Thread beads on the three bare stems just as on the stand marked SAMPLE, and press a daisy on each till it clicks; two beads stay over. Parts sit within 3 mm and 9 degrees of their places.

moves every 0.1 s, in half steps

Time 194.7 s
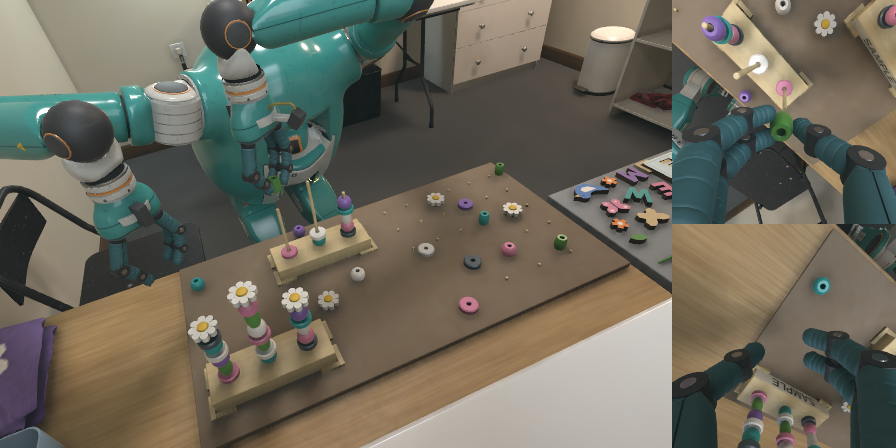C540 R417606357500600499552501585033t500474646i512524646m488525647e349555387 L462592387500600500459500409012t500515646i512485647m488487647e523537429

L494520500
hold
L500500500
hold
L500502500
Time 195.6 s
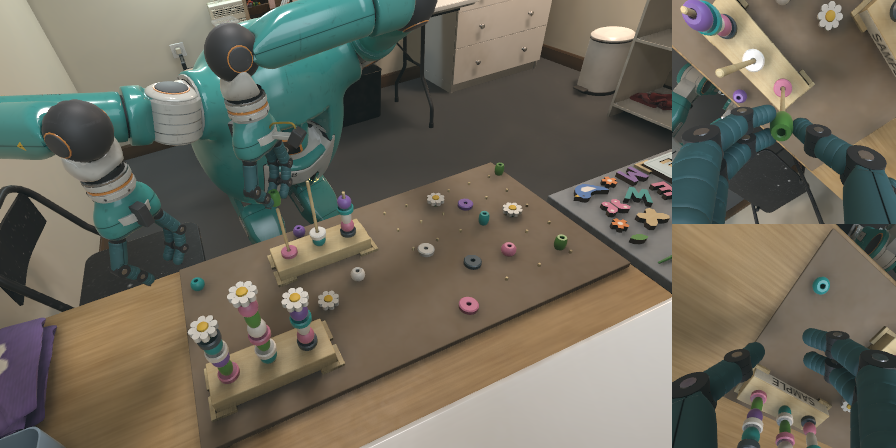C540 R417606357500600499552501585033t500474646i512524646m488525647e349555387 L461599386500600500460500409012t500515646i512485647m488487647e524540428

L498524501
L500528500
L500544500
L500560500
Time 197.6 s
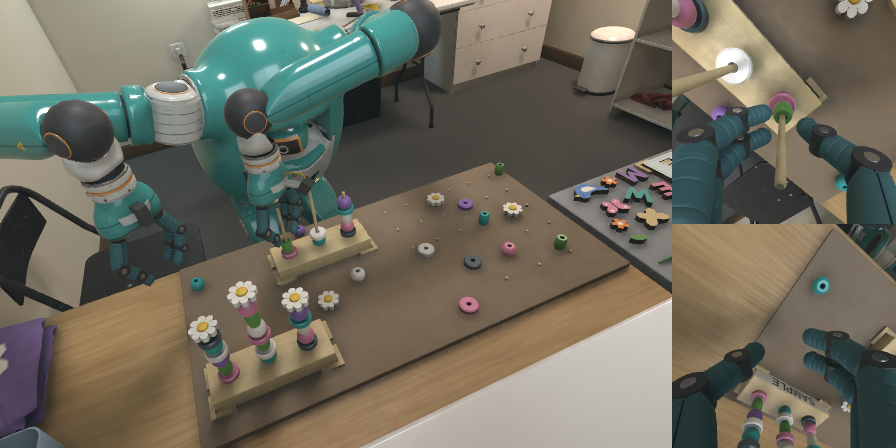C540 R417606357500600499552501585033t500474646i512524646m488525647e349555387 L461618387500600500458500409022t500520646i512481647m488482647e525549424

L475466532500506500500
L458500558500506500500t500503500i500497500m500497500
L461524580500506500500t500506500i500494500m500494500
L477536590500506500500
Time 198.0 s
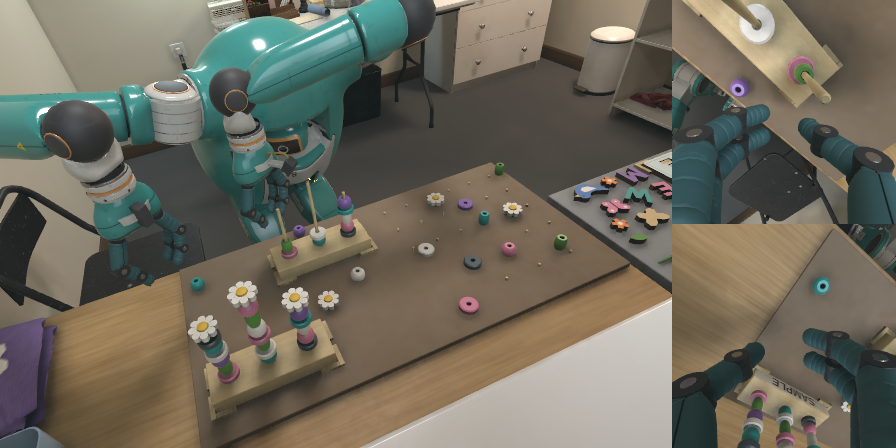C540 R417606357500600499552501585033t500474646i512524646m488525647e349555387 L454616398500600500454500411026t500522646i512479647m488479647e523545425

L505542585500506500500
L530542570
L542538539503504501500
L542530507503506501500
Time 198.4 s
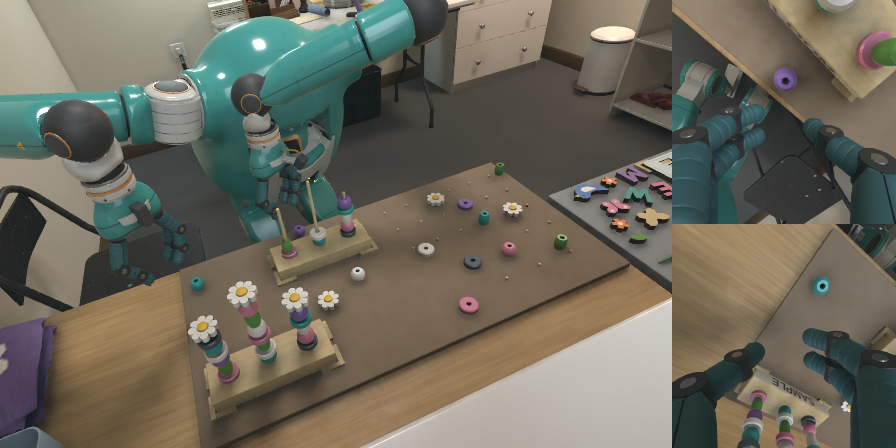C540 R417606357500600499552501585033t500474646i512524646m488525647e349555387 L458625412500600499451499413033t500526646i512475647m488476647e529546426

L534522482502506499500e525508504
L523512473e513508502
L510504480500502500500e506506500
hold
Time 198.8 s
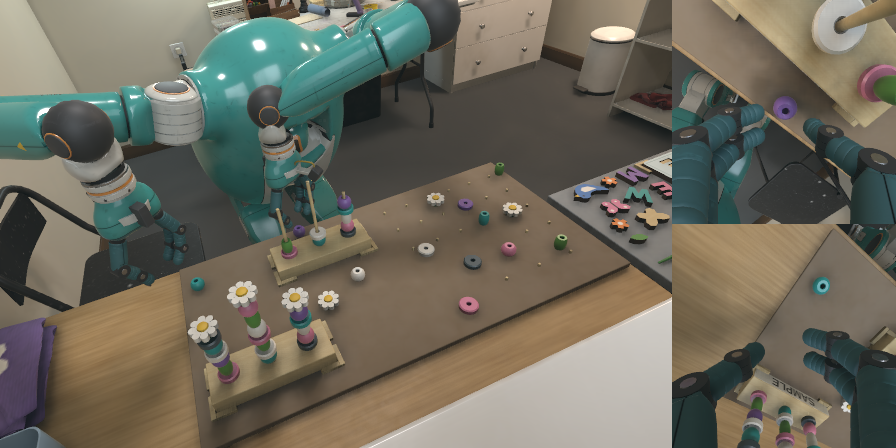C540 R417606357500600499552501585033t500474646i512524646m488525647e349555387 L464628408500600500448500414033t500526646i512475647m488476647e533549427

L499500498
hold
L500504500
L499526498
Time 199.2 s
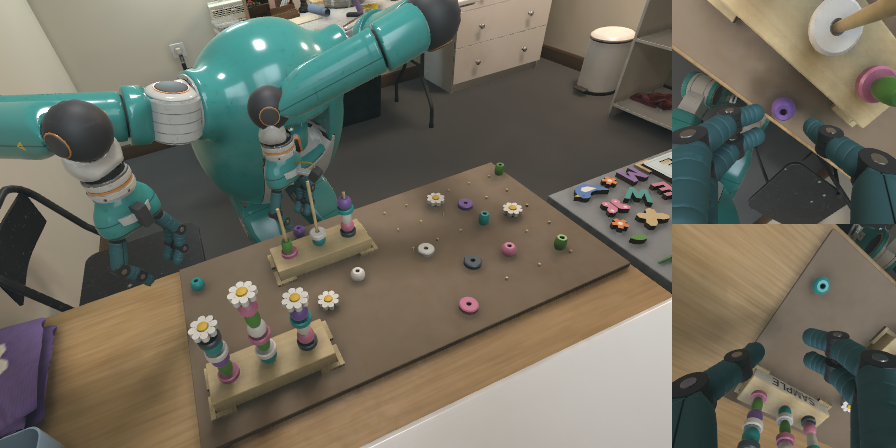C540 R417606357500600499552501585033t500474646i512524646m488525647e349555387 L464629408500600500448500414033t500526646i512475647m488476647e533549427

L499546498t500494500i500505500m500505500
L499546498i500506500m500506500
L500534500t500493500i500506500
L500518500t500494500i500506500m500506500
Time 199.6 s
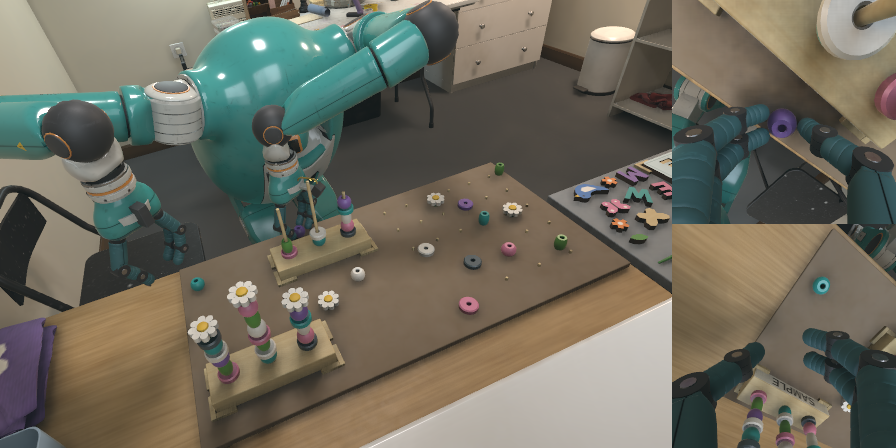C540 R417606357500600499552501585033t500474646i512524646m488525647e349555387 L464637408500600500448500414023t500520646i512480647m488481647e532554425

Lt500498499i500501499m500501499
Lt500495498i500503499m500503499
Lt500494497i500504498m500504498
L500498500t500494498
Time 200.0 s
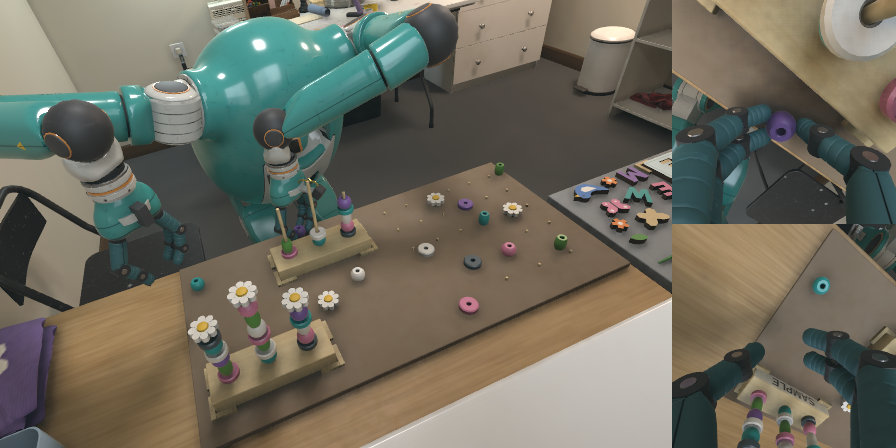C540 R417606357500600499552501585033t500474646i512524646m488525647e349555387 L464638408500600500448500414020t500518646i512481647m488482647e532554424

L500484500i500505499
L500466500
L499436498
L501412496
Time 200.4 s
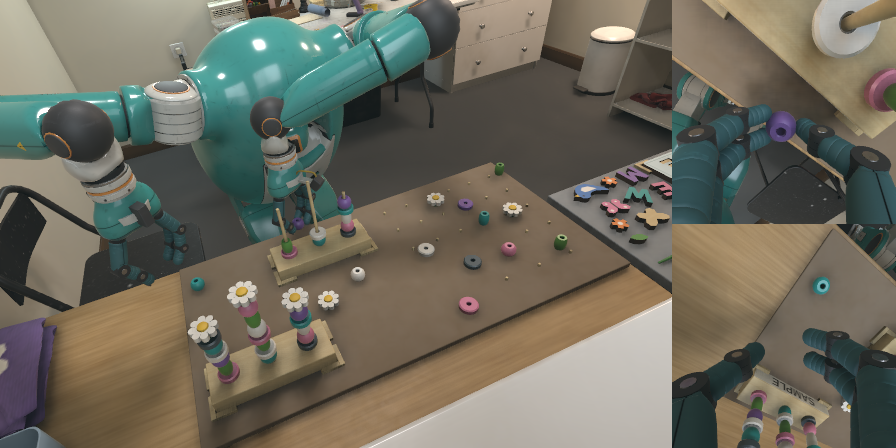C540 R417606357500600499552501585033t500474646i512524646m488525647e349555387 L464630408500600500448500414019t500518645i512481647m488482646e533550426

L499398492
L498396488
L497396478e490448522
L496400470e485456518
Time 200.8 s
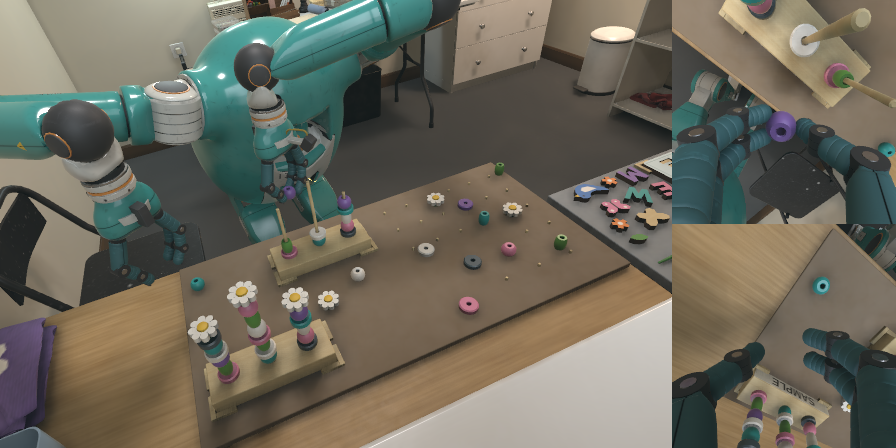C540 R417606357500600499552501585033t500474646i512524646m488525647e349555387 L463608405499600500448500415019t500518645i512482647m488482646e533540431

L494412458
L493430447
L491458440499500498500
L493488439
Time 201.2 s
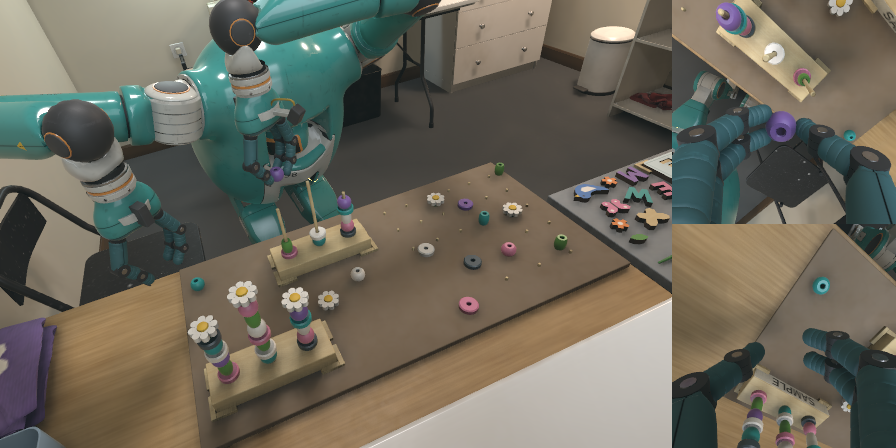C540 R417606357500600499552501585033t500474646i512524646m488525647e349555387 L462593394500600500448500415019t500518645i512482647m488482646e527536431

L494510451
L496520470
L497516486
hold
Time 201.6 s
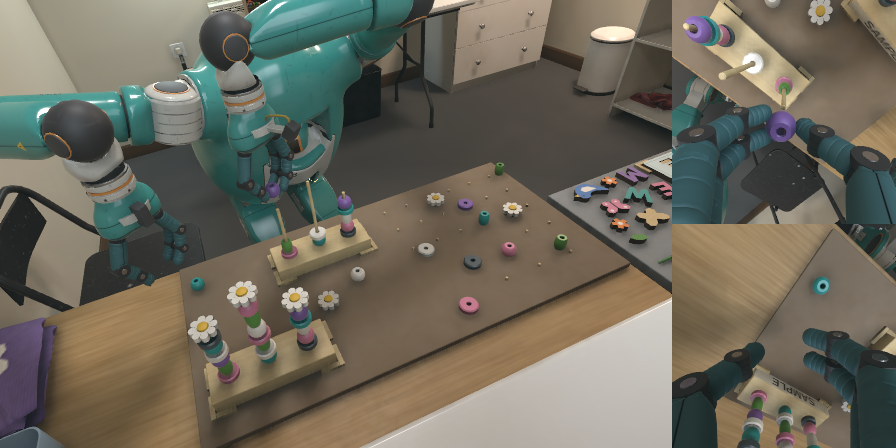C540 R417606357500600499552501585033t500474646i512524646m488525647e349555387 L461595387500600500448500415019t500518645i512482647m488482646e523539428

hold
hold
L501514497
L503528497
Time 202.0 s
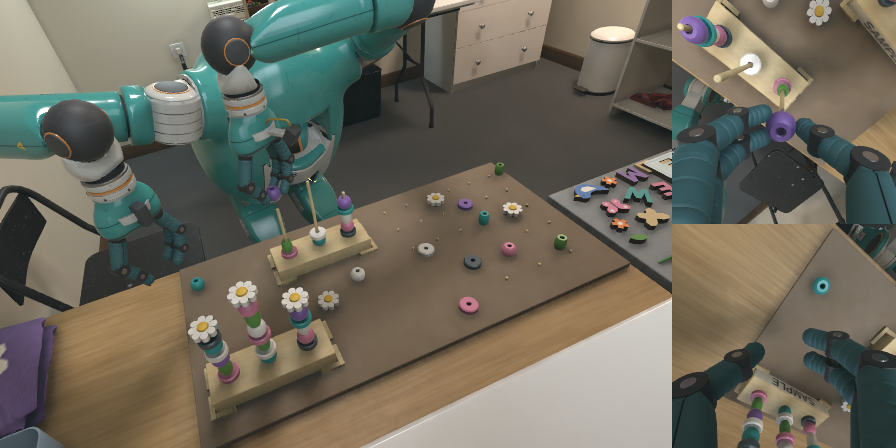C540 R417606357500600499552501585033t500474646i512524646m488525647e349555387 L461597386500600500448500415019t500518645i512482647m488482646e523539428

L502532499
L500526500
L500524500
L500530500
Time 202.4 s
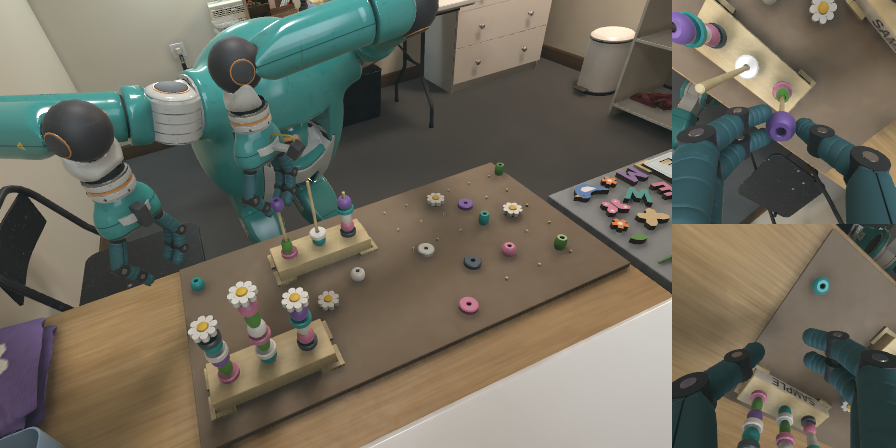C540 R417606357500600499552501585033t500474646i512524646m488525647e349555387 L461603386500600500448500415019t500518645i512482647m488482646e524542427

L500552500
L500574500
L501574502
L500556500t500497499i500504499m500503500
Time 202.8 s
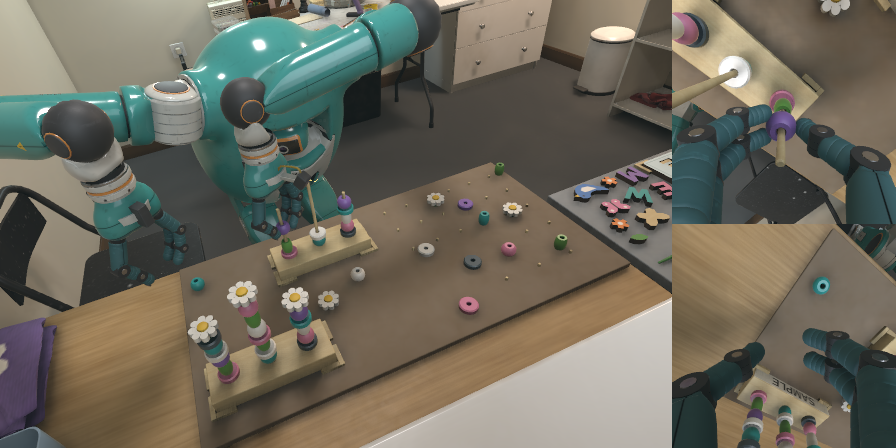C540 R417606357500600499552501585033t500474646i512524646m488525647e349555387 L461618386500600500448500415019t500518645i512482647m488482646e525549424

L500534500t500499500i500501500m500501500
L500516500t500501500i500499500m500499500
L500506500t500502500i500498500m500498500
Lt500503500i500496500m500496500
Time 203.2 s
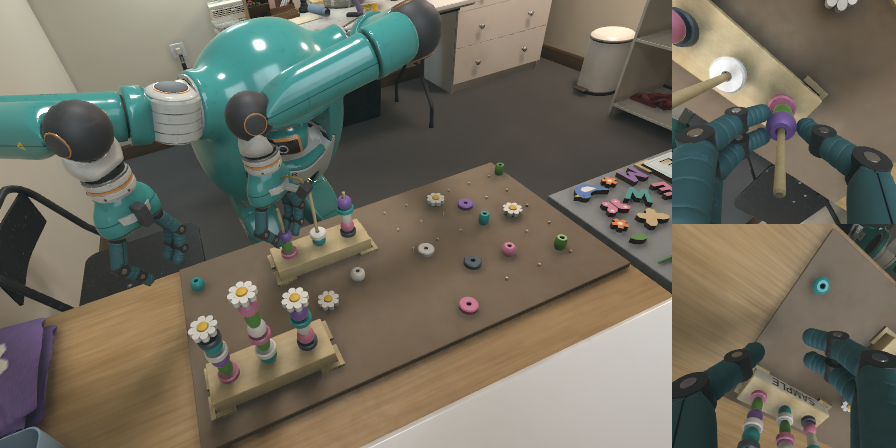C540 R417606357500600499552501585033t500474646i512524646m488525647e349555387 L461621386500600500448500414023t500520646i512480647m488480647e525551423

hold
Lt500503500i500498500m500499500
L500496500
L500482500
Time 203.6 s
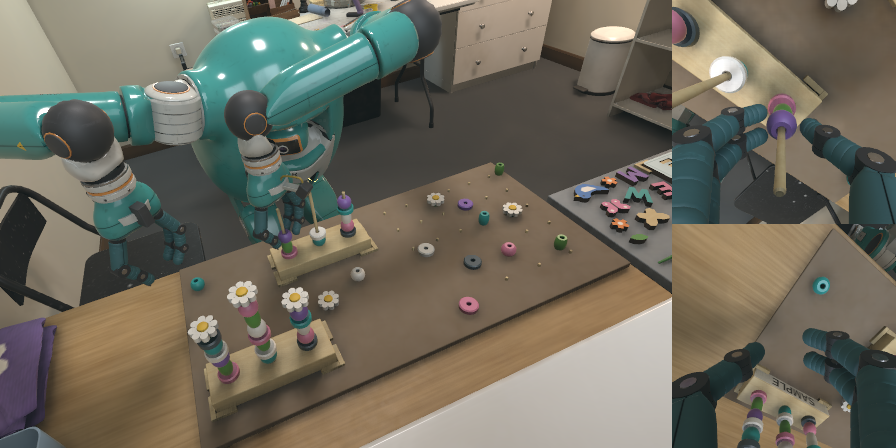C540 R417606357500600499552501585033t500474646i512524646m488525647e349555387 L461620386500600500448500414028t500523646i512478647m488478647e525551423

L500462500
L500432500e496464512
L502408499i500501500e496452518
L504404499e496452520
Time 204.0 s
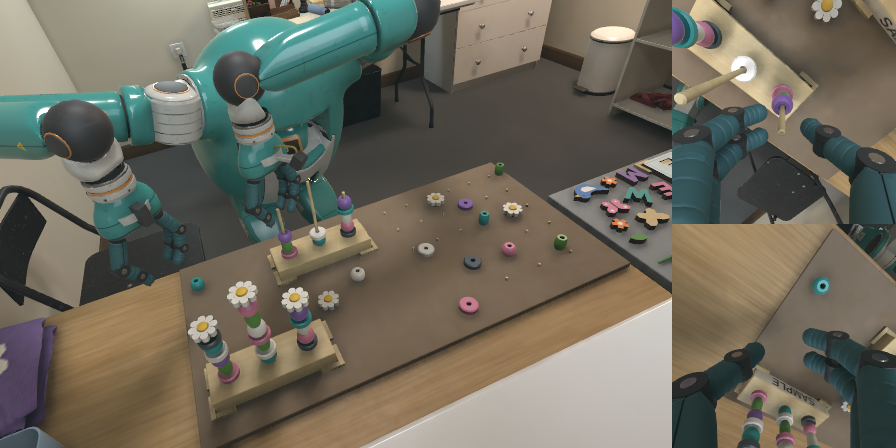C540 R417606357500600499552501585033t500474646i512524646m488525647e349555387 L462604386500600500448500415028t500523646i512478647m488479647e525544426

L510412499
L525422498
R503500501t500497500i500503500m500502500 L540432499
R511490503 L556444498
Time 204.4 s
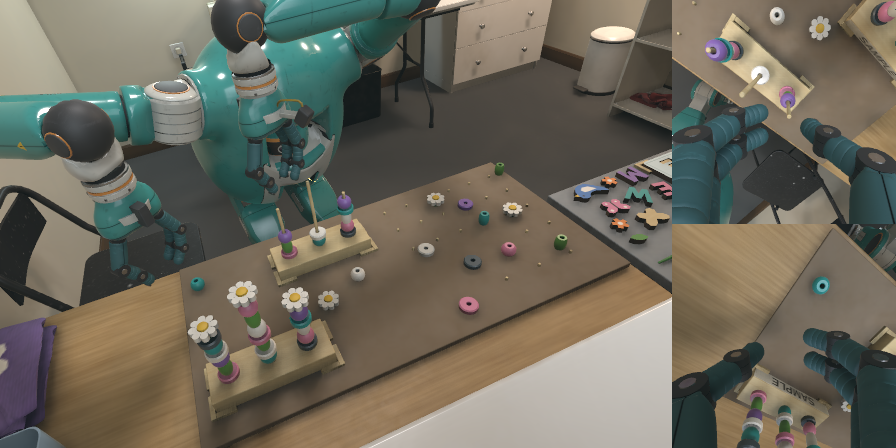C540 R417606357500600499552501585035t500473646i512525647m488525647e349555387 L468588386500600500448500415028t500523646i512478647m488479647e527537430

R525478506 L571458498
R558474515 L588472498
R585476522 L602486498
R602482527501500502500 L610498495
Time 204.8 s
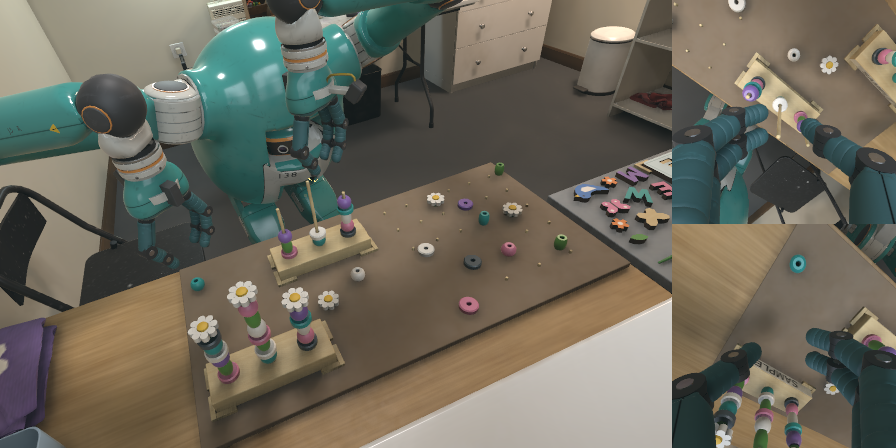C540 R431601361500600499552501585038t500472646i512527647m488527647e357555378 L488583386500600500448500415028t500523646i512478647m488479647e540535436

R606488528 L611510497
R609494529e604500432 L609518498
R609498529e606496444 L607522498
R609500529 L606528496
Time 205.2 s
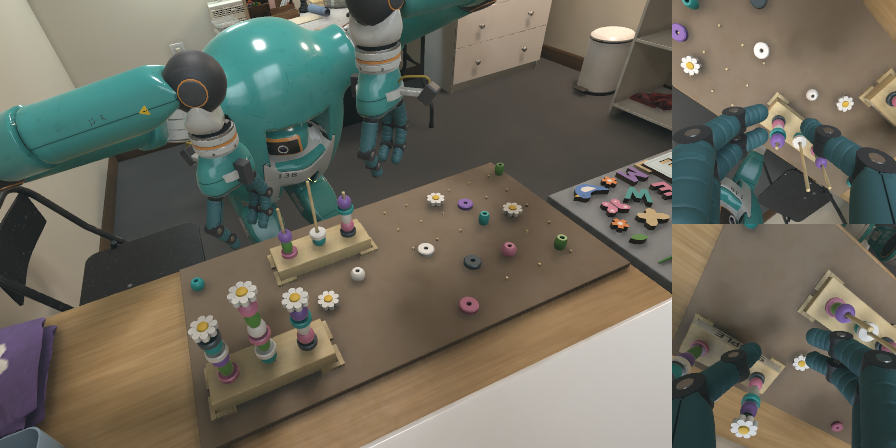C540 R455599367500600500552501585038t500471646i512527647m488527647e380556362 L512587385500600500448500415028t500523646i512478647m488479647e555540443

R609504529500498500500 L606532496e552520536
R606508528500492500500 L606536496
R606510528499486498500 L604538497
R607514530499480498500e613504492 L602542498
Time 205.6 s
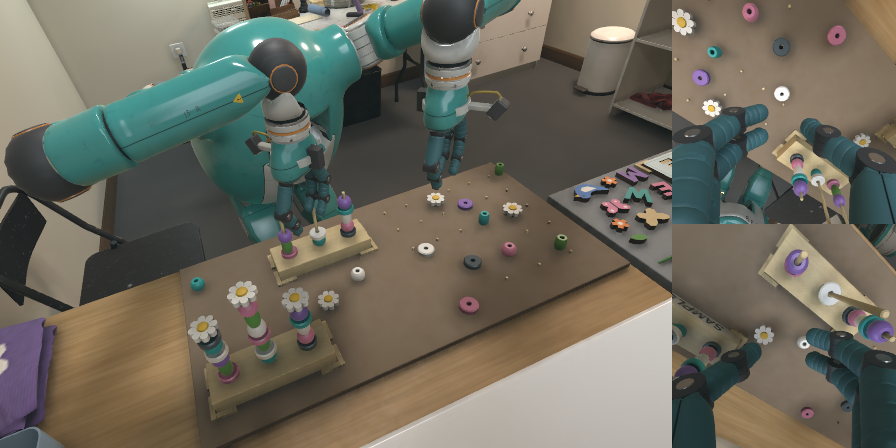C540 R479601374499600500546501589038t500471646i512527647m488527647e406557356 L535595385500600500448500415028t500523646i512478647m488479647e566545451

R609518529499474498500e609506500 L602544498
R606520528499472498500e608506508 L601546498
R604526529501472497500 L598546497
R604532527501472497500 L598550497
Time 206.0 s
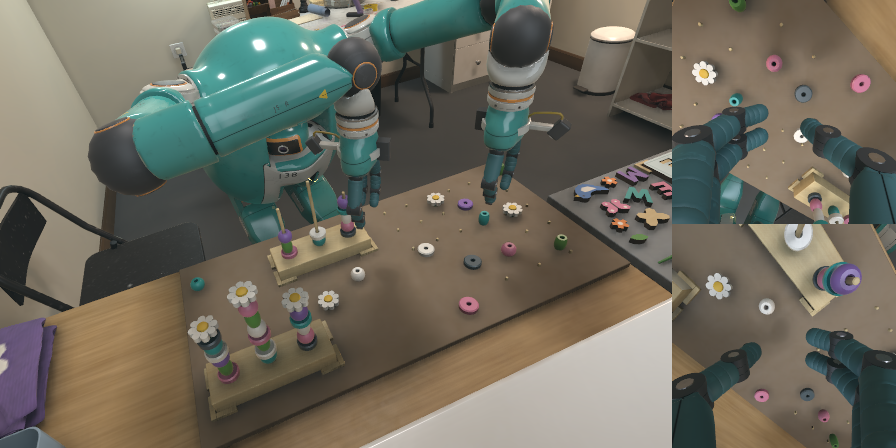C540 R502606380500600500526500597038t500471646i512527647m488527647e430558357 L557605384500600500448500415028t500523646i512478647m488479647e573552456

R602540527499472498500 L598554497
R595548525499472498500 L596556496
R586556524499472498500e576526532 L594558496
R567562518499472498500 L590560498
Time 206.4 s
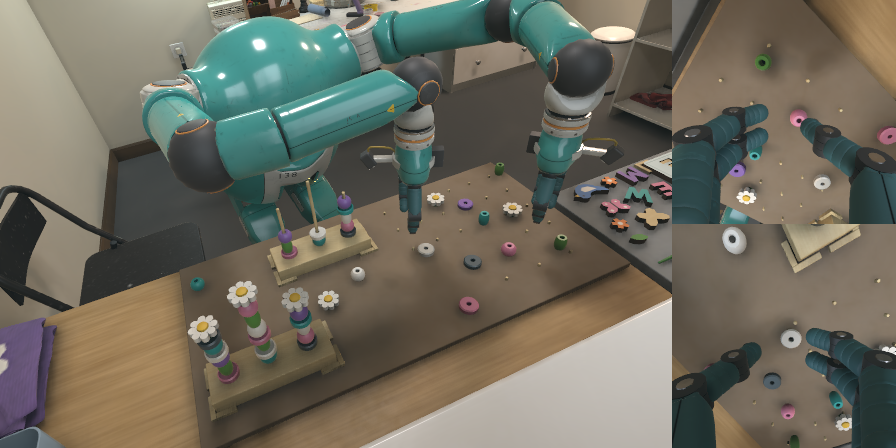C540 R522617385499600500505500600038t500471646i512527647m488527647e450565364 L577618384500600500448500414028t500523646i512478647m488479647e577560459

R549562513499472498500 L582560498
R527556506501476497500 L556552498
R511544503501482497500 L531538498
R503524501499490498500 L512520498
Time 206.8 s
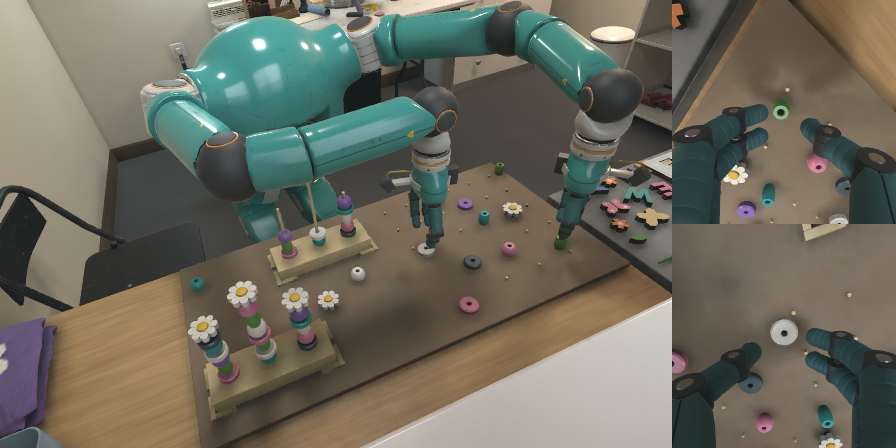C540 R527627386500600500490500600038t500471646i512527647m488527647e456571367 L588627384500600500448500414028t500523646i512478647m488479647e577566458

hold
hold
hold
R501526496
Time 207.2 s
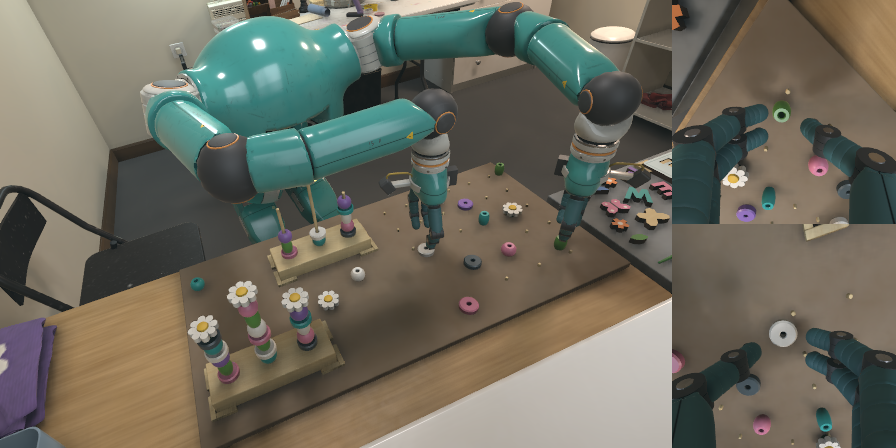C540 R527628386500600499489501599038t500471646i512527647m488527647e456572367 L588628384500600500448500414028t500523646i512478647m488479647e577567458

R501552496t500505500i500496500m500495500
R501552497t500506500i500495500
R500534500t500506500i500495500m500494500
R500518500t500506500i500495500m500494500
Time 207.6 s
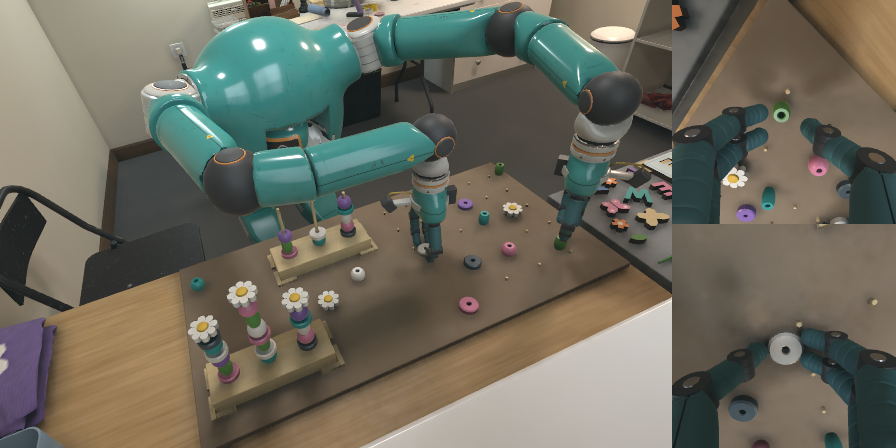C540 R527637386500600499489501599028t500477646i512522647m488521647e456577366 L588628384500600500448500414028t500523646i512478647m488479647e577566458

R500506500t500505500i500495500m500495500
Rt500502500i500499500m500499500
Rt500505498i500498499m500497499
Rt500506497i500497498m500496498
Rt500507498i500496499m500495499 L500500500
Rm500495499
R500498500
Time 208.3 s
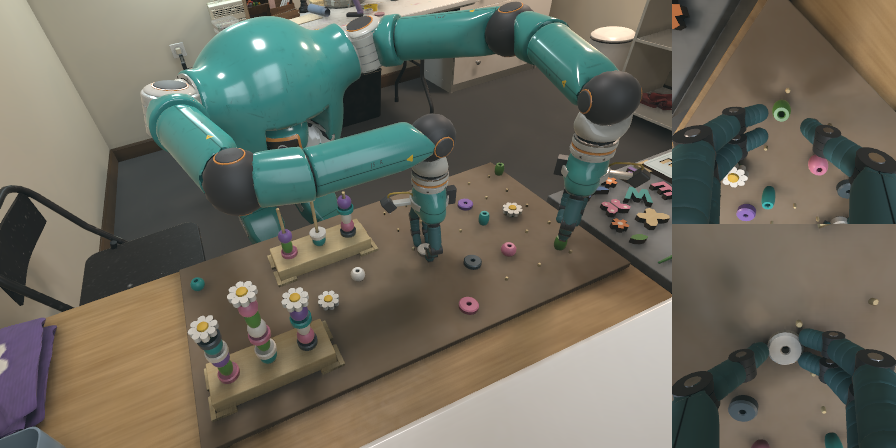C540 R527638386500600499489501599025t500478646i512521647m488520647e456577366 L588628384500600500448500414028t500523646i512478647m488479647e577566458

R500490500
R500478500500504500500e500480500
R497462499500506500500t500504499m500496499
R493436498500508500500
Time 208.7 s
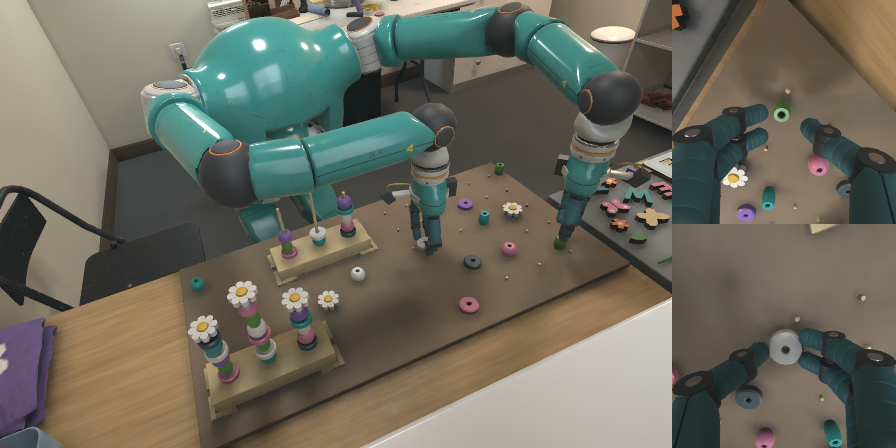C540 R527631386500600499492501600025t500479646i512521647m488520647e456574366 L588628384500600500448500414028t500523646i512478647m488479647e578567458

R485414499500510500500
R470406499501512502500i500497499
R458406499501512502500
R447410499500512500500e455448485
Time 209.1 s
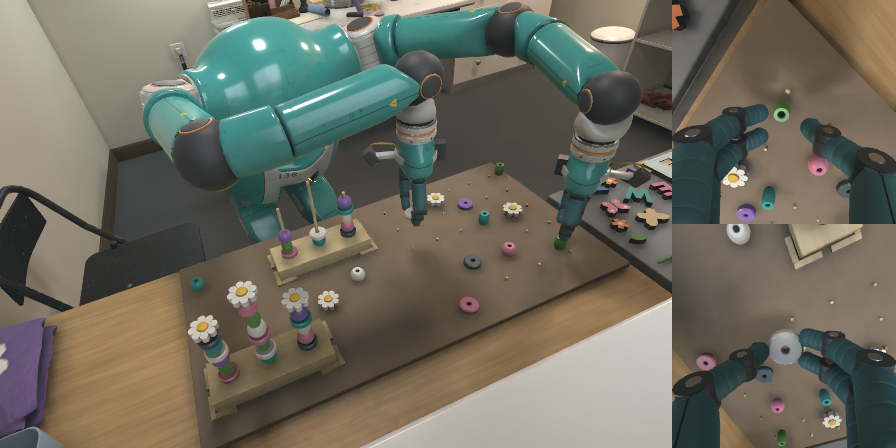C540 R520611386501600499501501600025t500479646i512521647m488520647e451565364 L588628384500600500448500414028t500523646i512478647m488479647e577567458

R436416498500512500500t500505498i500496499e446448484
R425426497501510502500t500506498m500495499e437456483
R417434498501510502500
R413440497501512502500
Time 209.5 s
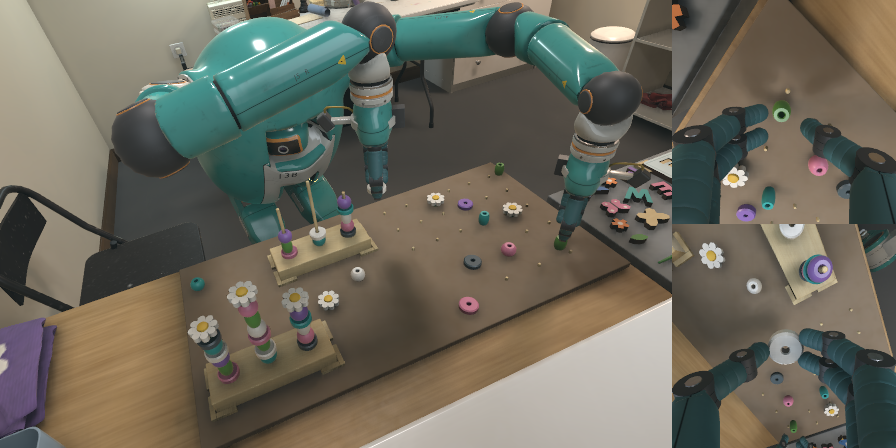C540 R503595385501600499509501600024t500479646i512521647m488520647e437555361 L588628384500600500448500414028t500523646i512478647m488479647e578567458

R408448497501512502500
R404458496501512502500
R399468495501512502500
R398480496501510502500e404488496
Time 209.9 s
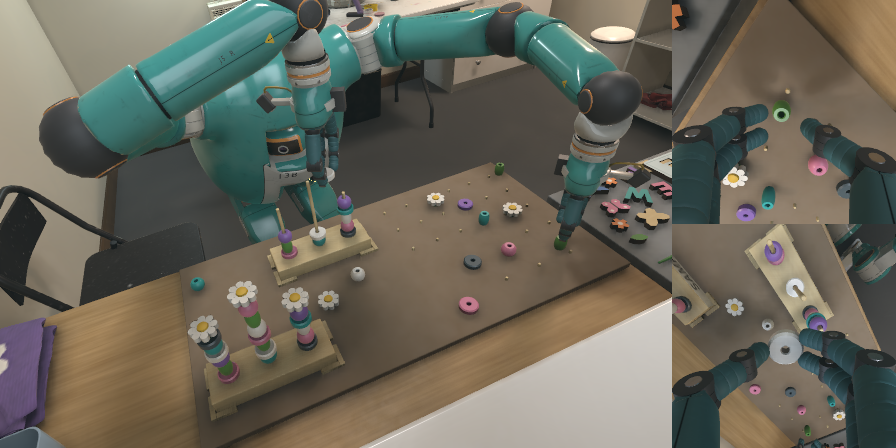C540 R482587385501600499518501598024t500479646i512521647m488520647e419551358 L588628384500600500448500414028t500523646i512478647m488479647e578567458

R400494497501510502500e403494500
R415514499501512502500e415504503
R436534498501512502500
R462538500503510501500t500505499
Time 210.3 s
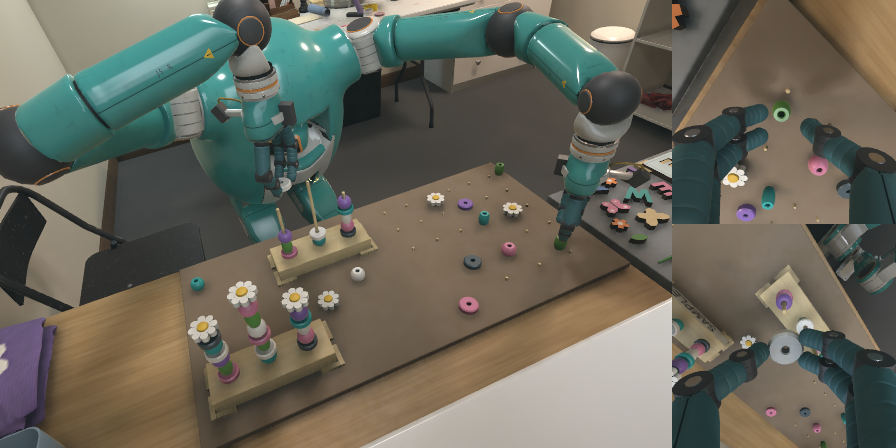C540 R465591384501600499526501597024t500479646i512521647m488520647e400551358 L588628384500600500448500414028t500523646i512478647m488479647e578567458

R483534499503506501500t500504499i500497499m500496499
R496520499501504502500
hold
hold
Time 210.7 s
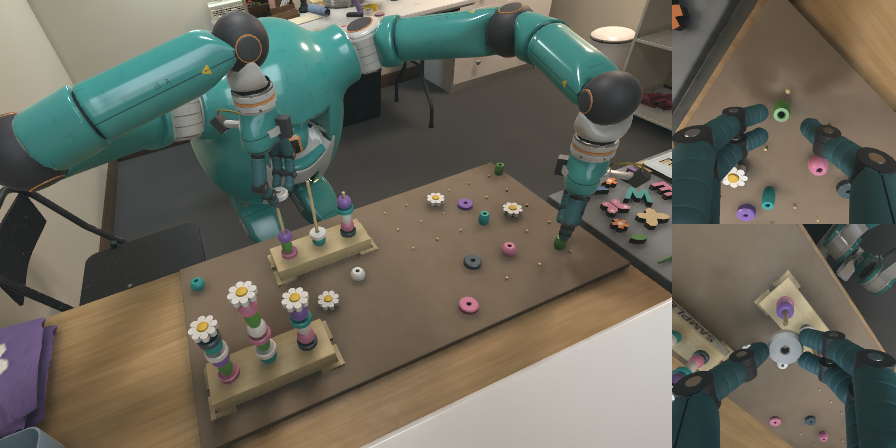C540 R464595384500600500528500596025t500478646i512521647m488520647e397553358 L588628384500600500448500414028t500523646i512478647m488479647e578567458

R491516505 L500524500
R482532508 L500546500t500495500i500505500m500505500
R487532504 L498548501t500494500i500506500
R496524501 L500534500t500494500i500506500m500505500
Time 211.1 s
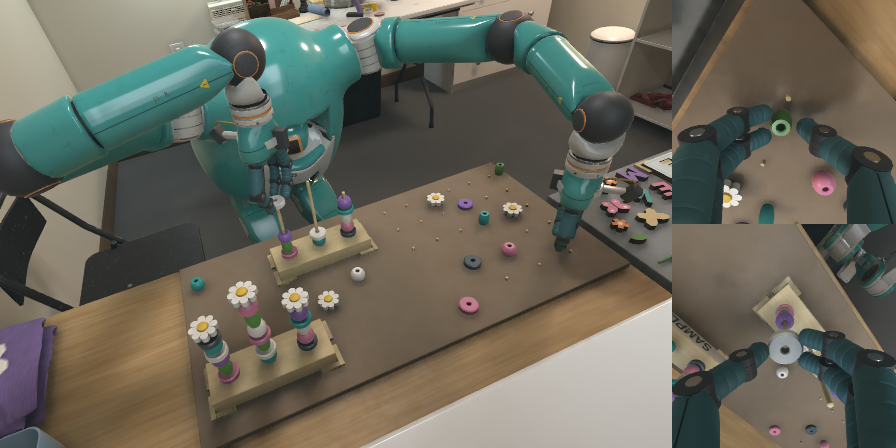C540 R462600385500600499528501596025t500478646i512521647m488520647e395555358 L588635384500600500448500414021t500520646i512482647m488482647e578570458

R498524501 L500518500t500494500i500506500m500505500
R500526500 Lt500495500i500505500m500505500
R500534500 Lt500497499i500503499m500502499
R498542501 Lt500495497i500504497m500503498
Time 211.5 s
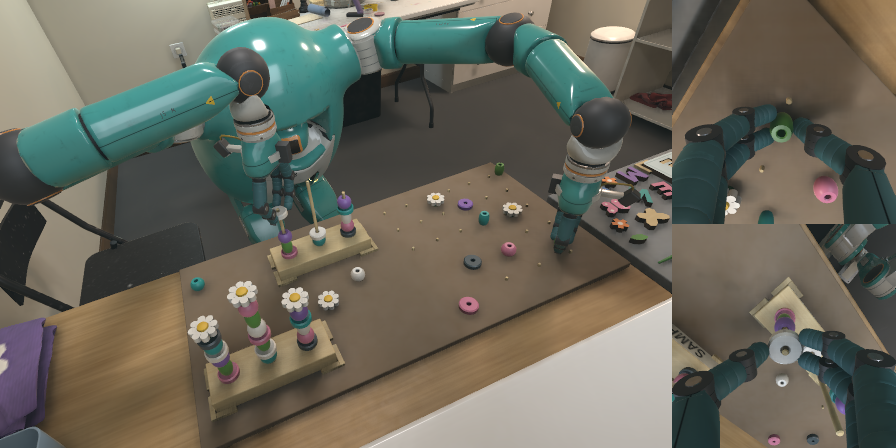C540 R462607385500600499528501596025t500478646i512521647m488520647e394558357 L588637384500600500448500414014t500516646i512486647m488485647e578571458

R500546500e497514497
R500544500t500503499i500498500m500497499 Lt500493498i500505499m500505499
R501532502t500501500i500499500m500499500
R500518500t500499500i500501500m500501500
